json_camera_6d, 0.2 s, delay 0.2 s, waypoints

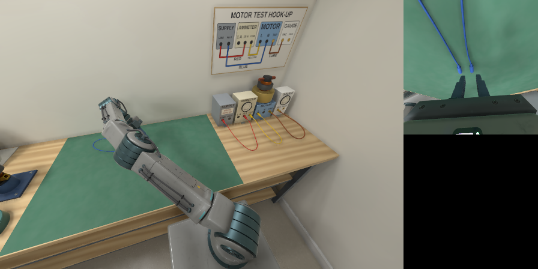R -317 23 746, 49 69 53, 22 -69 69, 24. Base. Camera 608, 0 -72 -70
{"arm": {"position": [-0.317, 0.023, 0.746], "rotation": [-0.842, 0.227, 0.488, 0.216, -0.688, 0.693], "gripper": 0.024}, "base": [0.000, 0.000, 0.000]}

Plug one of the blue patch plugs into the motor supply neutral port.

{"arm": {"position": [-0.315, 0.027, 0.750], "rotation": [-0.846, 0.225, 0.484, 0.214, -0.687, 0.694], "gripper": 0.024}, "base": [0.000, 0.000, -0.001]}
